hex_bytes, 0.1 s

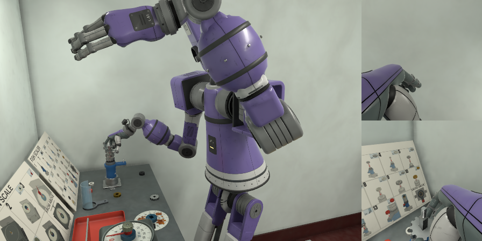R -368 473 1270, -31 85 -42, -80 1 60, 24, tips 16 20 107, 17 73 107, 6 45 63, -10 43 56. L -166 -28 577, -69 40 60, 64 -3 76, 96, tips 15 12 123, 21 -106 124, 4 -106 125, -13 -107 122. Base. Camera 648, 0 24 97, 100 1 0

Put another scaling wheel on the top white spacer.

800800800800800800E907F77CD8097F7826807800800800800800800800800800800800800000800800800800800800800800800800800800800800800
